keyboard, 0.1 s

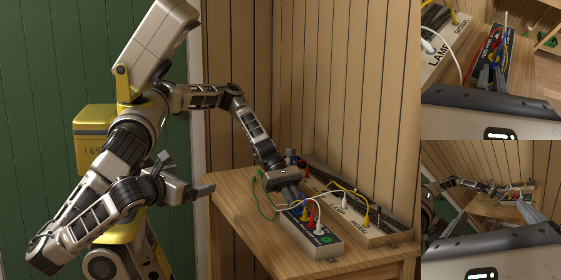R -62 593 1317, 61 18 77, 76 14 -64, 110. L 229 812 1594, 36 55 -75, -90 0 -43, 11. Base. Camera 872, -1 35 94, 100 3 0

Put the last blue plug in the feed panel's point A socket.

L> z12
